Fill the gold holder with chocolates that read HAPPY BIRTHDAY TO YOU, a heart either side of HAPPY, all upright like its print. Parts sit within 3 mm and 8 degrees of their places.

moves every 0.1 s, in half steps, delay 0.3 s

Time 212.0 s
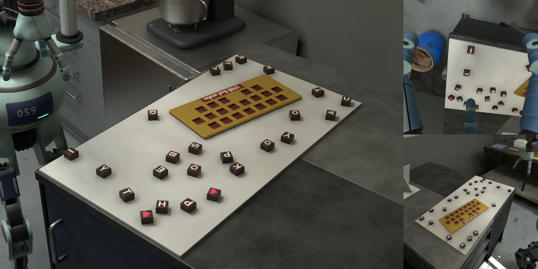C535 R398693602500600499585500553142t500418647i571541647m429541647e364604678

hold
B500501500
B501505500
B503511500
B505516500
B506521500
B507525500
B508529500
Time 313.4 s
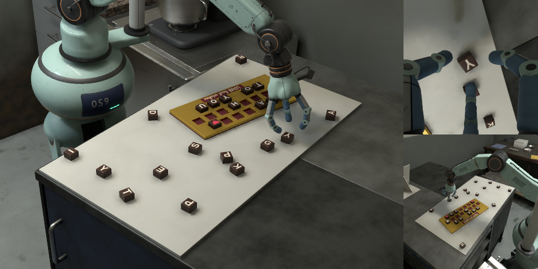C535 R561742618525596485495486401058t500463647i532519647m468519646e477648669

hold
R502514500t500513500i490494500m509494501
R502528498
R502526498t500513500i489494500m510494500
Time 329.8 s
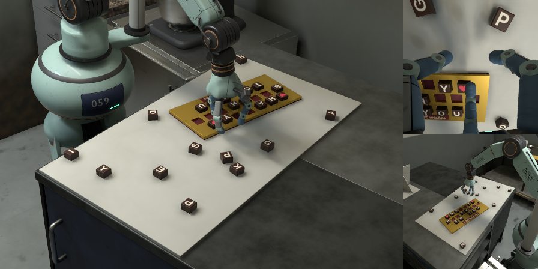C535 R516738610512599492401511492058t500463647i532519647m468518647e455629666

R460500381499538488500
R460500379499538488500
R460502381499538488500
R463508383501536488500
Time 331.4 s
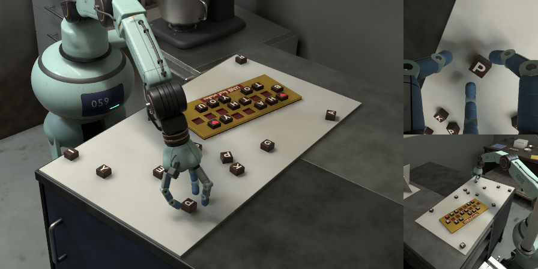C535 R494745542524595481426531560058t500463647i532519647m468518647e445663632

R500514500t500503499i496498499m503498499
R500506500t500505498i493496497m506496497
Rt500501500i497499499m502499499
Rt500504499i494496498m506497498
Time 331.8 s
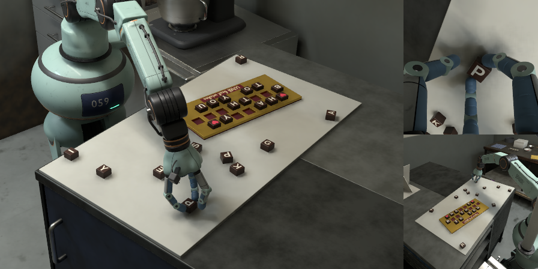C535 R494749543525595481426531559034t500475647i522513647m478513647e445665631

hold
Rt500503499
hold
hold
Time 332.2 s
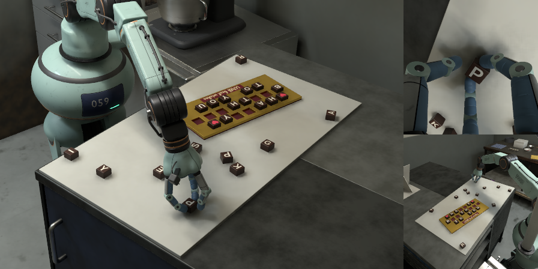C535 R494749543525595481426531559029t500478646i520510646m479511646e445665631

R500486500500498500500
R500470504
R505456516500494502500
R513450535500488504500
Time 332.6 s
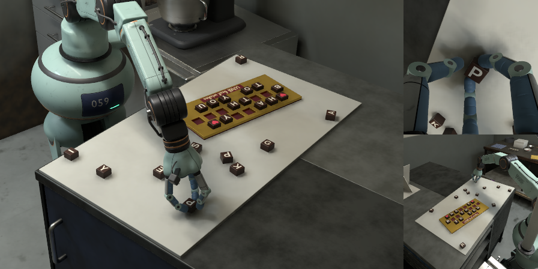C535 R494749543525595481426531559027t500480645i520509646m480510646e445665631

R523458564502478504500
R531472592502468506500
R537488611502460506500
R542496621502456506500
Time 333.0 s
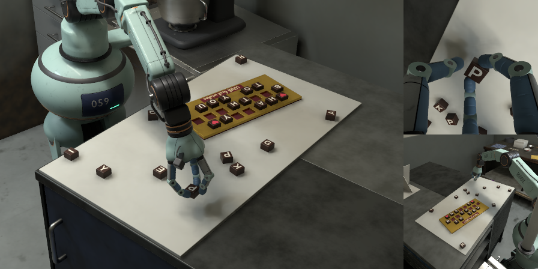C535 R496740548524595482421530554027t500481645i520509646m480510646e446658634

R542500623504456506500
R542498621504456504500
R544500621504454502500
R544500623504454502500
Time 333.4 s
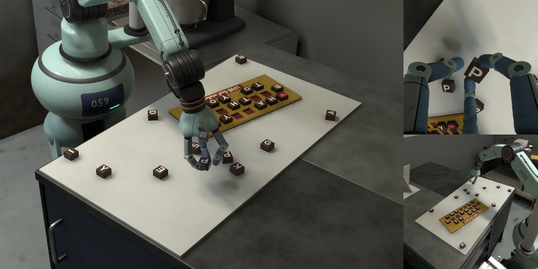C535 R504738572524597491408526528027t500481645i520509646m480510646e448643645

R542500623504456502500
R542498621504456500500
R544498623504454498500
R544500621504456498500
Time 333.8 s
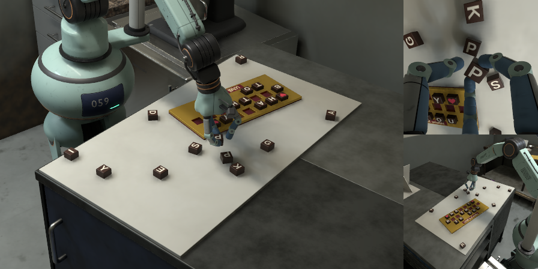C535 R513737599524597500403524497027t500481645i520509646m480510646e452633656

R542506619506458498500
R539512613506458496500
R531522590504466496500
R523530566504476496500
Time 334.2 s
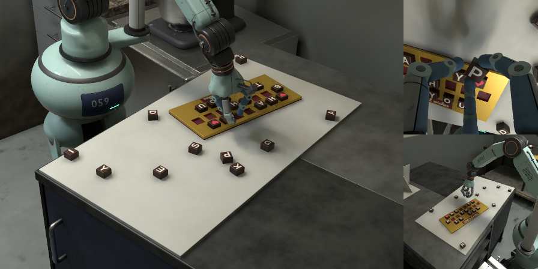C535 R522738626523597510409525466027t500481645i520509646m480510646e455627667

R513526537504486498500
R505516516502494498500
R502506504
hold
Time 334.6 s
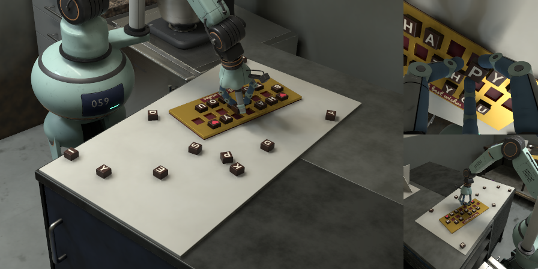C535 R529743644522596517420528447027t500481645i520509646m480510646e459627673

hold
R498504498498502502500
R496510496
R498514498
R498516500498500500500
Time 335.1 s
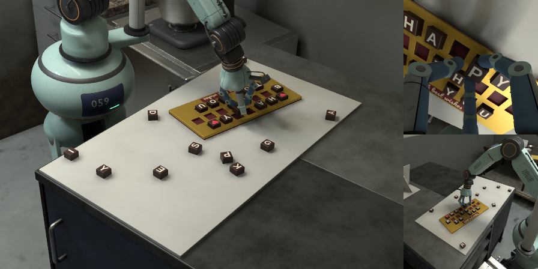C535 R529744645522596518421529446027t500481645i520509646m480510646e461628673

R500516500
R500512500
hold
hold
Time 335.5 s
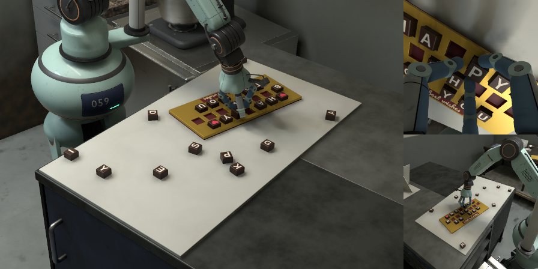C535 R528747645522596516421527446027t500481645i520509646m480510646e461629672

hold
R500502500t500499500i496500499m504499499
Rt500496501i499502500m501501500
Rt500492502i503505501m497504501
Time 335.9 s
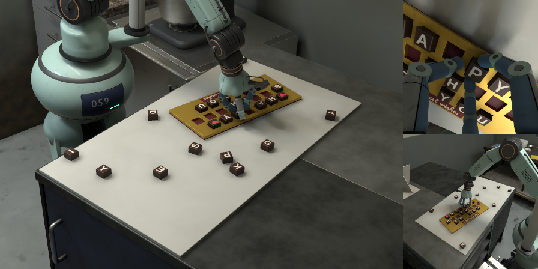C535 R528748645522596516421527446027t500481645i520509646m480510646e462629672

Rt500492502i505506501m496504501
Ri505506501m496505501
Ri506506501m496504501
Rt500499500m496504501
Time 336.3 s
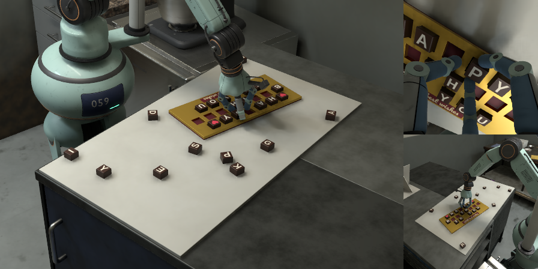C535 R528748645522596516421527446032t500475646i520510646m478511646e462629672

Ri505505502m496504501
R500496500i505504502
R500482500i505504502
R500480500m499501500
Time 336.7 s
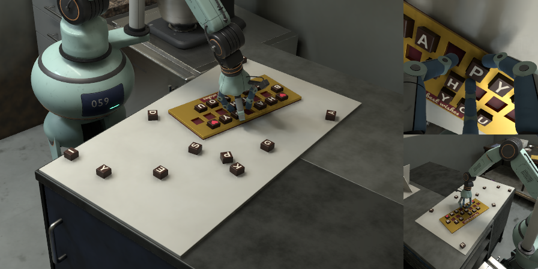C535 R528748645522596516421527446039t500472647i523513646m476513646e462629672

R500488500i499499500m501499500
Ri497497500m502498500
Ri497497499
hold
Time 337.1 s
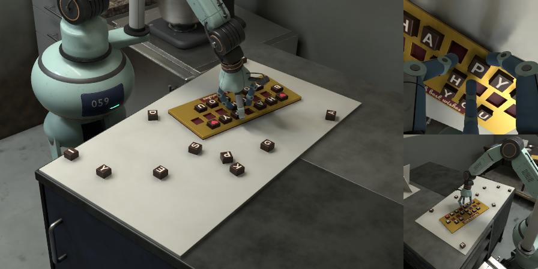C535 R528745645522596516421527446046t500471647i528517647m473516647e461628673

R500496496t500492500i507504500m493504500
R497488492500500502500i507504500
R494478474498498504500
R490470451494496504500
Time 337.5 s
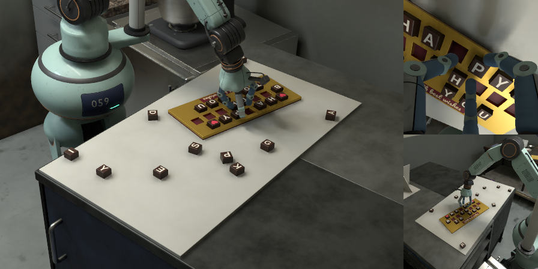C535 R528745645522596516421527446042t500471647i525514647m475514647e461628673

R484470425491492507500
R478480405489490511500
R476492396489490513500
R475500390489490513500
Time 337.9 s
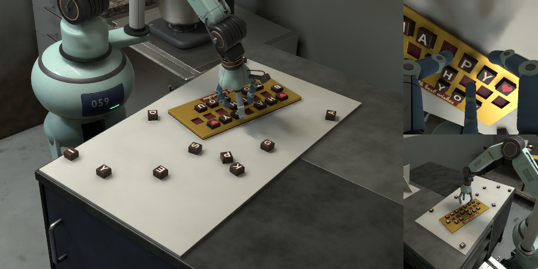C535 R527740637519597514421523443057t500464647i532518647m468519647e459627672

R477506391489490513500
R478514395489490513500
R479522407489492511500
R484532427491492509500
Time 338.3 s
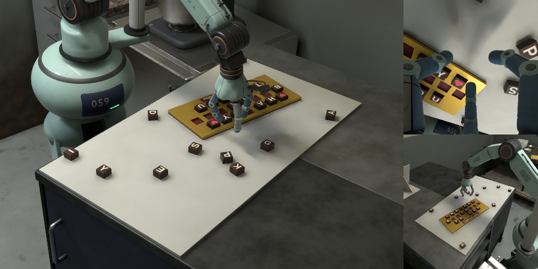C535 R521738614509599507424511436058t500463647i532518647m468519647e460633664

R490532453494494506500
R496526476496498502500
R499514492
hold
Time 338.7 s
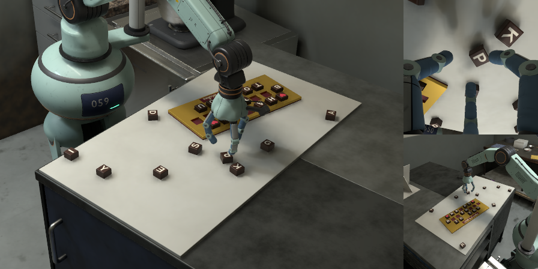C535 R517743596501600502428502431058t500463647i532518647m468519647e462644654

hold
R500500500
hold
R500506500t500513500i489494500m511494500
R498518502
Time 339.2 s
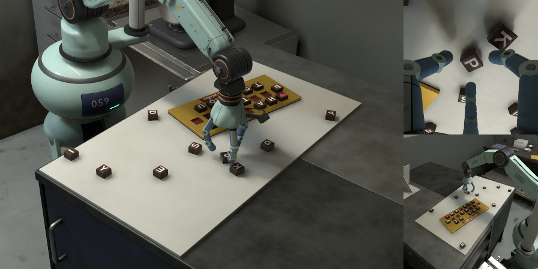C535 R516746594501600500428501431058t500463647i532518647m468519647e463647652

R498522502500498500500t500513500i489494500m511493500
R500516500m506497499
R500510500t500502499i498499499m502498499
Rt500505498i495497497m506496497
hold
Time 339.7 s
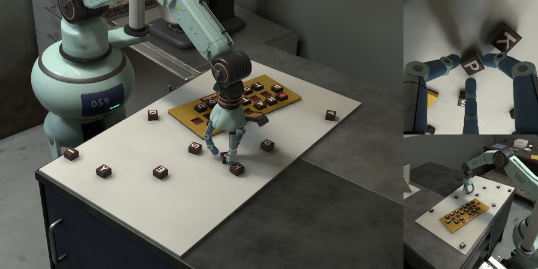C535 R516749594500600500428501430035t500476647i522513647m477513647e463648652

Rt500504498i496498498m505497498
Rt500503499i497498500m504497499
hold
Ri497498499
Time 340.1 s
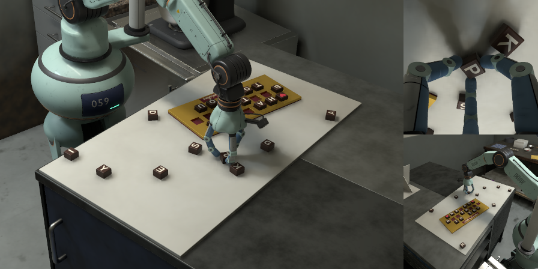C535 R516750594501600500429501430030t500478647i520512646m479512646e463649652

R500492500
R500478500
R505462508500498500500
R508450521500496500500
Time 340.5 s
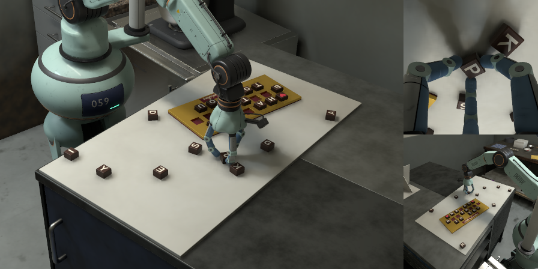C535 R516750594501600500429501430031t500478647i520512647m479512647e463649652

R516450547500492502500
R524464574502486502500
R532480596502482500500
R537492605502480500500
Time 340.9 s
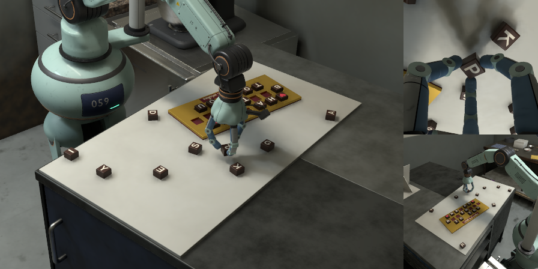C535 R517743596501600500430501429031t500478647i520511646m479512647e462645654

R539496613502480500500
R539500613504480500500
R537504613504478500500
R537508609504480500500
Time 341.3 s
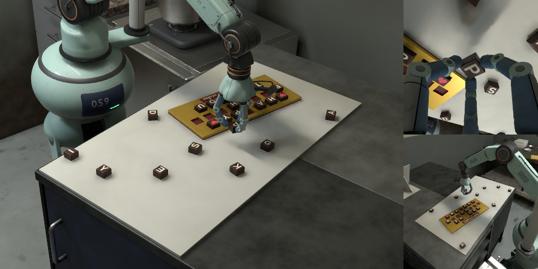C535 R523738615500600501439501421031t500478647i520511646m479512647e464636665

R532516598502482500500i497499499m504496498
R526526574502486500500
R516528549502490500500
R508522523
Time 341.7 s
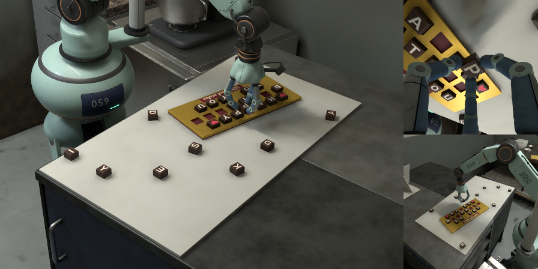C535 R532738640500600503452502412031t500478647i520511646m479512647e467631676

R502512506
hold
R500502500
hold
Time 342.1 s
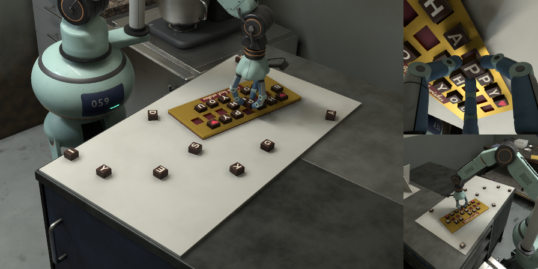C535 R536744651500600503459503409031t500478647i520512646m479512647e470632680

R500500500
R498500498
R496502498500500498500
R496506498
R496510498
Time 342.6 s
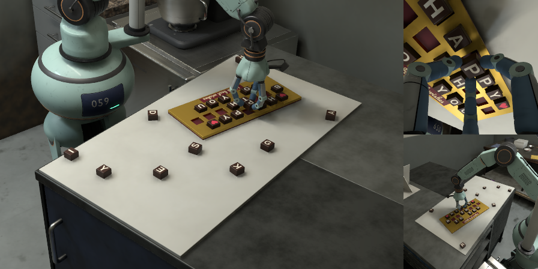C535 R536744651500600503459503409031t500478647i520512646m479512647e471633680

R498514498
R500514500
R500514500
R500512500
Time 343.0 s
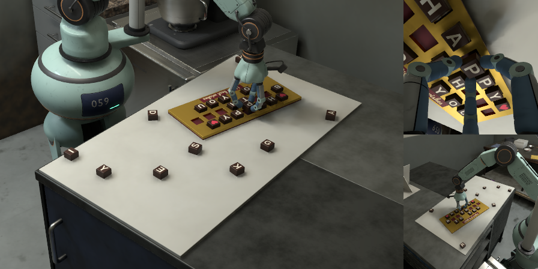C535 R535746651501600503459503409031t500478647i520512646m479512647e470632680

R500508500
hold
hold
Rt500502499i499500500m502498499
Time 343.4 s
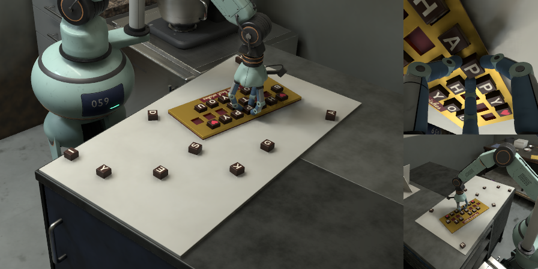C535 R535749651501600503459503409031t500478647i520512646m479512647e471634679

Rt500501500i499500500m500500501
Rt500498500i502501500m498501500
Rt500496500i504502500m496502500
Rt500496500
hold
Rt500497500i503502500m497502500
hold
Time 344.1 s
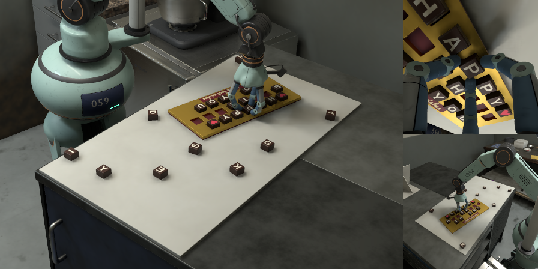C535 R535749651501600503459503409035t500475647i521513646m477513646e471634679

R498500500
R496498500i502501501
R496488500
R498474500i499500500m501500500
R500474500i499499500
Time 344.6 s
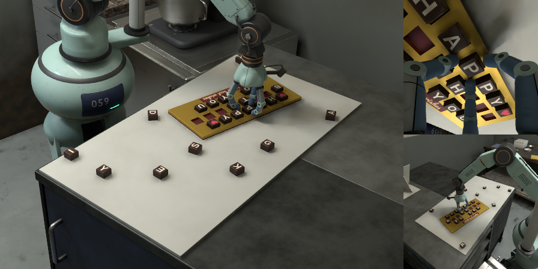C535 R534749651501600503459503409041t500472646i524514646m474514646e471634679

R500488500
hold
hold
R506492500498498498500t500491500i508505500m493504500
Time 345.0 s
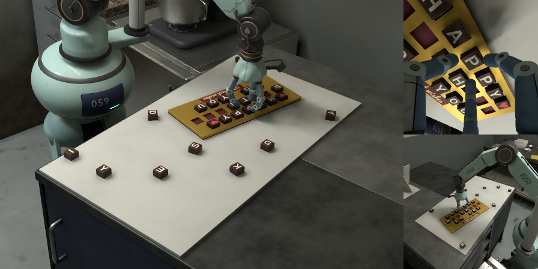C535 R534745651501600503459503409041t500472647i525514646m475514646e470632680

R518482501498494496500
R546474498495486490500
R576472496493476485500
R606478496490468479500
R626486494488462475500
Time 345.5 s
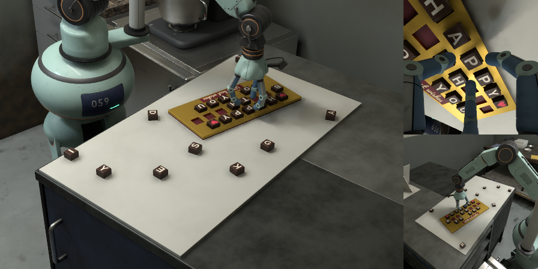C535 R536743651502600502460503408052t500465647i529517646m471517646e469631680

R634496493484460475500
R636500491482460473500
R636508493480460474500
R628514494478462476500
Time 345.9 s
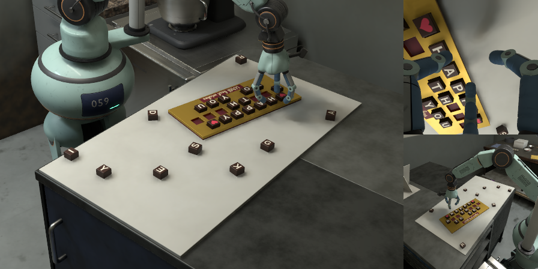C535 R557738650516599497482500402058t500463647i532519646m468518646e475637682

R604526494480470480500
R580534496485478483500
R546530496491486491500
R518520497496494494500
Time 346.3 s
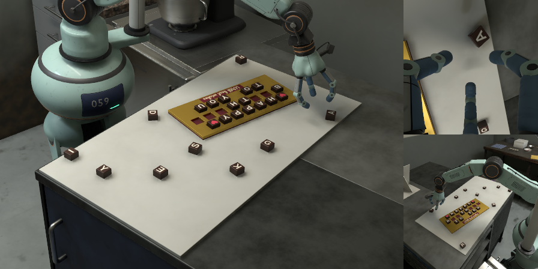C535 R586739648534594491510487401058t500463647i532519646m468518646e487653682

R504510500
R500504500
hold
hold
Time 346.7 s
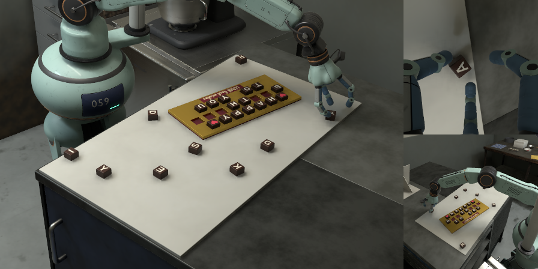C535 R598744648542590489520479404058t500463647i532519646m468518646e492664682

R500512498t500506500i495497500m505498500
R500524498500502500500t500512500i490494500m510495500
R500524498t500512500m510494500
R500514500t500511500i490494500m510494500
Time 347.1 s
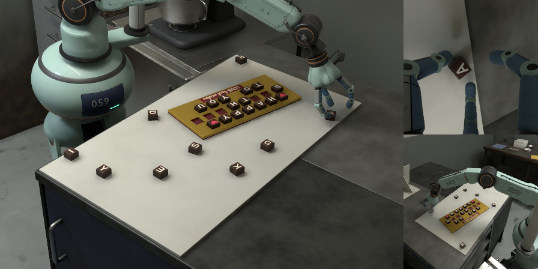C535 R598745648543590488520478404058t500463647i532519646m468518646e492663682

R500506500t500505500i496498500m504498500
Rt500504500i496498500m504498500
Rt500502499i498499499m502498499
Rt500504498i495497498m505496498
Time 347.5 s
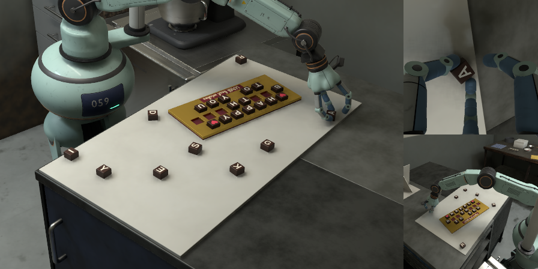C535 R598749647542590488519478404035t500475647i523513646m478513646e493665682

hold
Rt500505499i496498499m506495498
R500498500m505495498
R500484500
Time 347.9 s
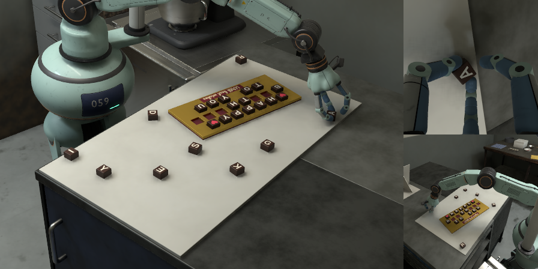C535 R598749647542590488519478404030t500477647i519511646m479513647e493666682

R498470498500498502500t500505498
R488454499498490504500
R472446498495480508500
R448452498491462515500
